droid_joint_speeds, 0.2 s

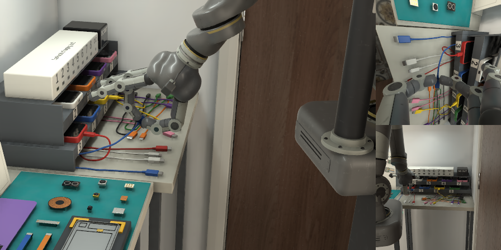R joints -43 14 34 135 -99 11 96, 209 498 929, 19 53 -83, 30 77 56, 4, tips 0 -16 159, 30 106 171, 0 11 160, -30 111 168. Torso joints 708. Base. Camera -944 607 1415, 90 -17 -39, -17 -99 4

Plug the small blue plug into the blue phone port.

[0.00, -0.02, -0.22, -0.04, 0.26, -0.39, -0.73, 1.00, 0.000, 0.005, -0.004, 0.000, -0.010, 0.006, 0.000, -0.010, -0.008, 0.000, -0.007, 0.004, 0.000, 0.000, 0.000, 0.00]
